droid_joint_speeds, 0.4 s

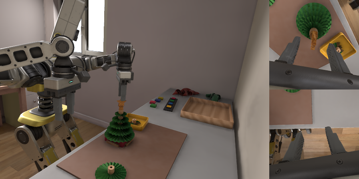R joints 133 77 -110 113 -73 107 -144, 348 -362 240, 0 0 -100, 0 -100 0, 46. L joints 103 -4 -81 67 99 -102 -77, 438 -82 234, 0 0 -100, -50 87 0, 57. Torso joints 375. Base. Camera 688 -790 471, -25 93 -26, 96 28 7

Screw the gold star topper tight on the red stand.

[0.00, 0.00, 0.00, 0.00, 0.00, 0.00, 0.00, 0.58, 0.33, 0.27, -0.08, 0.32, 0.40, -0.02, 0.11, 0.49, -0.001, 0.000, 0.000, 0.000]
